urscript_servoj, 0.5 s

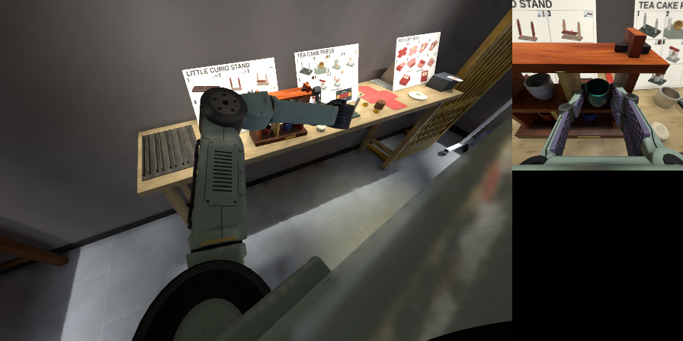R joints 22 108 105 89 138 86 -104, 683 -565 946, 89 -23 -40, -25 -97 0, 44. Torso joints 603. Base. Camera 221 -43 1329, 54 -36 -76, -55 -83 0
servoj([0.3859, 1.8815, 1.8376, 1.5561, 2.4092, 1.5027, -1.8164])
rq_move(161)
set_torso([0.603])
set_base([0.000, 0.000, 0.0000])

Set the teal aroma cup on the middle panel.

servoj([0.4031, 1.8936, 1.8954, 1.5985, 2.4835, 1.5371, -1.8963])
set_torso([0.601])
